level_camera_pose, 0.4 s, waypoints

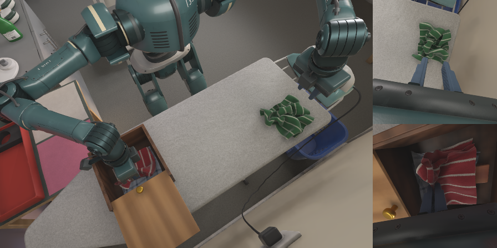R -198 626 138, 10 98 -18, -49 20 85, 2. L 310 483 334, 21 97 13, 52 1 -85, 30. Base. Camera 813, -5 90 44, 100 6 0
R450657285510598482451520585002 L578621333521597513552501415030 B500500500

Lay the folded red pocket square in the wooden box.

R451657284511598481451522584003
